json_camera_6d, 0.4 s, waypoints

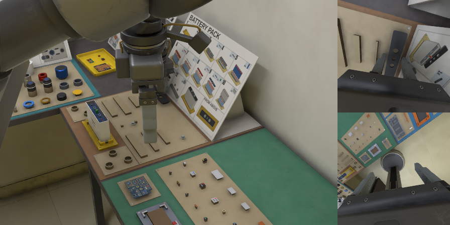R -35 2 740, 1 83 55, 10 55 -83, 110. L -40 -77 1651, 1 83 55, 89 -26 37, 42. Base. Camera 868, -1 -83 -55
{"right": {"position": [-0.035, 0.002, 0.740], "rotation": [0.995, -0.067, 0.077, 0.101, 0.549, -0.830], "gripper": 0.110}, "left": {"position": [-0.040, -0.077, 1.651], "rotation": [-0.448, -0.489, 0.749, 0.894, -0.257, 0.367], "gripper": 0.042}, "base": [0.000, 0.000, 0.000]}

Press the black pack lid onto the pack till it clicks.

{"right": {"position": [-0.035, 0.002, 0.740], "rotation": [0.995, -0.067, 0.077, 0.101, 0.548, -0.830], "gripper": 0.110}, "left": {"position": [-0.040, -0.077, 1.652], "rotation": [-0.448, -0.488, 0.749, 0.894, -0.258, 0.367], "gripper": 0.022}, "base": [0.000, 0.000, -0.001]}
